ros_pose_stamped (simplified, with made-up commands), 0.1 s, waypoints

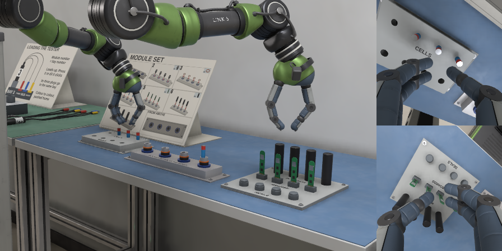R 473 -384 168, -9 1 -100, -65 75 7, 15, tips 0 -16 145, 12 16 147, -12 16 147. L 525 226 84, 0 1 -100, 43 -90 -1, 20, tips 0 19 146, 12 -18 147, -12 -18 147. Base. Camera -533 -1002 388, 72 66 -20, 68 -73 2
right_pose: {position: {x: 0.4728, y: -0.3845, z: 0.1680}, orientation: {x: 0.350, y: -0.936, z: -0.022, w: 0.039}}
right_gripper: {position: 0.0151}
right_thumb: {thumb_x: 0.0000, thumb_y: -0.0164, thumb_z: 0.1455}
right_index: {index_x: 0.0115, index_y: 0.0158, index_z: 0.1467}
right_middle: {middle_x: -0.0115, middle_y: 0.0159, middle_z: 0.1469}
left_pose: {position: {x: 0.5251, y: 0.2260, z: 0.0838}, orientation: {x: -0.975, y: -0.223, z: -0.002, w: 0.006}}
left_gripper: {position: 0.0202}
left_thumb: {thumb_x: 0.0000, thumb_y: 0.0194, thumb_z: 0.1456}
left_index: {index_x: 0.0115, index_y: -0.0178, index_z: 0.1468}
left_middle: {middle_x: -0.0115, middle_y: -0.0181, middle_z: 0.1465}
base: {forward: 0.0000, left: 0.0000, turn_left: 0.000}

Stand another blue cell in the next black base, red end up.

right_pose: {position: {x: 0.4729, y: -0.3842, z: 0.1680}, orientation: {x: 0.350, y: -0.936, z: -0.021, w: 0.039}}
right_gripper: {position: 0.0147}
right_thumb: {thumb_x: 0.0000, thumb_y: -0.0158, thumb_z: 0.1440}
right_index: {index_x: 0.0115, index_y: 0.0157, index_z: 0.1467}
right_middle: {middle_x: -0.0115, middle_y: 0.0151, middle_z: 0.1461}
left_pose: {position: {x: 0.5355, y: 0.2794, z: 0.0721}, orientation: {x: -0.975, y: -0.223, z: -0.002, w: 0.010}}
left_gripper: {position: 0.0201}
left_index: {index_x: 0.0115, index_y: -0.0179, index_z: 0.1467}
left_middle: {middle_x: -0.0115, middle_y: -0.0182, middle_z: 0.1464}
base: {forward: -0.0003, left: -0.0002, turn_left: 0.000}
